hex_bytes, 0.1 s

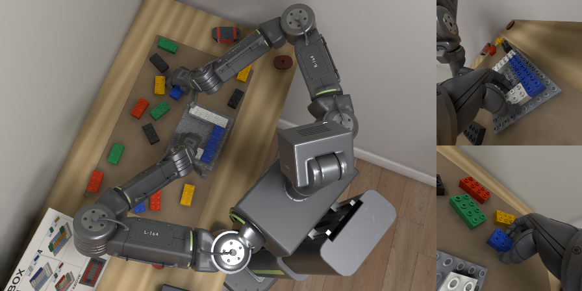R -3 1316 569, 0 100 0, -84 0 54, 38, tips 13 14 104, 20 64 105, 6 65 106, -8 34 55, -18 33 50. L 49 1309 359, 0 100 0, -37 0 -93, 27, tips 13 -19 104, 20 -58 105, 5 -58 105, -9 -36 47, -18 -35 42. Base. Camera 1346, 9 96 27, 100 -10 0

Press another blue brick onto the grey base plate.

800800800800800800A0180280E8008008008008007ED800800800800800800800800800806800800800D95800800800800800800800800800800800800800800800800800800
